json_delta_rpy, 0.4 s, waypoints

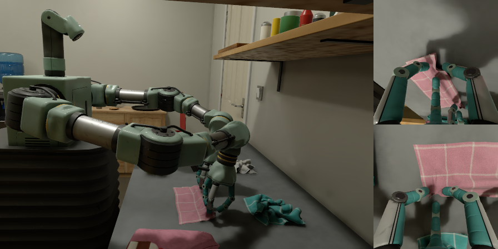R 550 -174 33, -21 0 -98, 49 86 -11, 32, tips 0 -24 147, 21 12 147, -21 12 147. L 550 -7 33, -21 0 -98, 98 3 -21, 31, tips 0 24 147, 21 -12 147, -20 -12 147. Base. Camera 386 -898 443, 10 98 -20, 100 -9 4

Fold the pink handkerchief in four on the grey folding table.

{"right": {"position": {"x": 0.5, "y": 1.7, "z": 18.5}, "rotation": {"roll": -0.3, "pitch": -13.7, "yaw": 0.1}, "thumb": {"thumb_x": 0.0, "thumb_y": 0.3, "thumb_z": -0.2}, "index": {"index_x": 0.0, "index_y": 0.1, "index_z": -0.1}, "middle": {"middle_x": 0.0, "middle_y": 0.1, "middle_z": 0.1}}, "left": {"position": {"x": 0.6, "y": -2.1, "z": 17.9}, "rotation": {"roll": -0.1, "pitch": -13.6, "yaw": 0.1}, "thumb": {"thumb_x": 0.0, "thumb_y": -0.1, "thumb_z": 0.0}, "index": {"index_x": 0.3, "index_y": 0.0, "index_z": 0.0}, "middle": {"middle_x": 0.0, "middle_y": 0.1, "middle_z": 0.0}}, "base": {"forward": -0.1, "left": 0.2, "turn_left": 0.0}}
